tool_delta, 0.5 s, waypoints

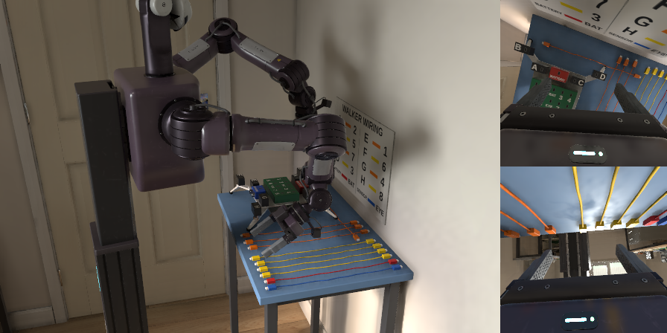R 18 734 1194, -81 55 -21, 26 0 -97, 110. L 204 572 1476, 24 96 13, 47 0 -88, 110. Base. Camera 789, -1 38 92, 100 2 0

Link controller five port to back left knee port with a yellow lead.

R506501505501500501460 L498504501500500501460 B500500500
